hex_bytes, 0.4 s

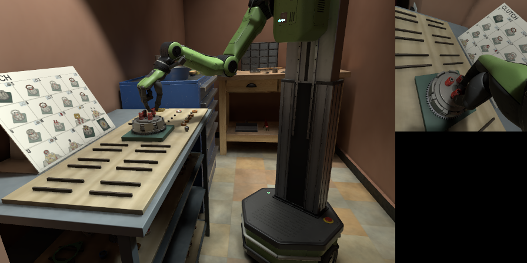R -174 190 884, 1 100 -2, -84 0 -55, 4, tips 15 33 124, 16 58 125, 7 45 63, -10 44 55. Base. Camera 1121, -1 31 95, 100 5 0

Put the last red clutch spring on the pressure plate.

7FB804843800800800FFF800800800800800800800800800800800800800800800
